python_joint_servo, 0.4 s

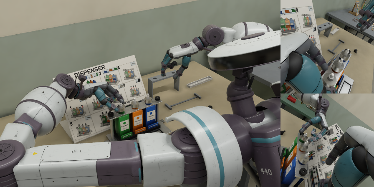R joints 129 59 -84 122 108 -40 -16, 636 -47 1048, 15 33 -93, 25 90 36, 22, tips 22 29 153, 23 87 155, 9 55 93. L joints 122 73 -90 108 141 -56 -5, 618 214 973, -50 -58 -64, -76 65 1, 26, tips 22 -25 153, 22 -91 155, 8 -54 92. Torso joints 318. Base. Camera -383 575 1671, 77 -36 -52, -43 -90 -2
right.servo_j([2.259, 1.037, -1.463, 2.130, 1.894, -0.699, -0.285])
right.gripper.move(0.022)
right.move_thumb(0.022, 0.029, 0.153)
right.move_index(0.023, 0.087, 0.155)
right.move_middle(0.009, 0.055, 0.093)
left.servo_j([2.129, 1.265, -1.571, 1.890, 2.469, -0.969, -0.083])
left.gripper.move(0.026)
left.move_thumb(0.022, -0.025, 0.153)
left.move_index(0.022, -0.091, 0.155)
left.move_middle(0.008, -0.054, 0.092)
torso.move(0.318)
base.move(0.000, 0.000, 0.000)

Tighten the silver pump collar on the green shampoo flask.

right.servo_j([2.358, 0.726, -1.485, 2.004, 1.904, -0.864, -0.254])
right.gripper.move(0.021)
right.move_index(0.022, 0.086, 0.155)
left.servo_j([2.227, 1.373, -1.513, 2.009, 2.325, -0.933, -0.015])
left.move_index(0.022, -0.090, 0.155)
